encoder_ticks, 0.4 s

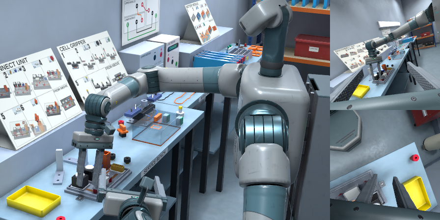R joints 79 25 -87 101 -100 74 -57, 602 -6 81, 7 27 -96, 74 64 23, 45. L joints -7 39 32 129 -55 77 -56, 397 273 273, 26 -96 -7, -95 -25 -18, 128. Torso joints 744. Base. Camera 174 1310 868, 13 -93 -36, -99 -15 4
2947,2337,1062,3197,911,2893,1402,45,1972,2490,2409,3517,1420,2926,1411,128,744,0,0,2048

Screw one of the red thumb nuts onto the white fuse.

2996,2160,1012,3019,948,2949,908,45,1972,2490,2409,3517,1420,2926,1411,128,744,0,0,2048
